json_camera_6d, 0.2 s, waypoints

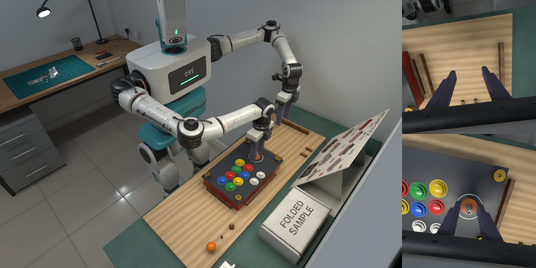R 244 93 1080, 4 74 67, 68 -51 53, 39. L 399 -73 1195, 4 74 67, 70 -50 51, 60. Base. Camera 1681, -4 -74 -67
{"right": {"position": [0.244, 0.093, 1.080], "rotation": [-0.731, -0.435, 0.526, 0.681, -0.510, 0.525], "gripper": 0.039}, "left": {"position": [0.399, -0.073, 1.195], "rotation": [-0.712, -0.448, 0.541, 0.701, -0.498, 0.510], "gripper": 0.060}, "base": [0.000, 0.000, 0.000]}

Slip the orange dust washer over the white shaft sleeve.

{"right": {"position": [0.244, 0.093, 1.080], "rotation": [-0.731, -0.435, 0.526, 0.682, -0.511, 0.524], "gripper": 0.054}, "left": {"position": [0.399, -0.074, 1.195], "rotation": [-0.713, -0.447, 0.541, 0.700, -0.498, 0.512], "gripper": 0.060}, "base": [0.000, 0.000, 0.000]}
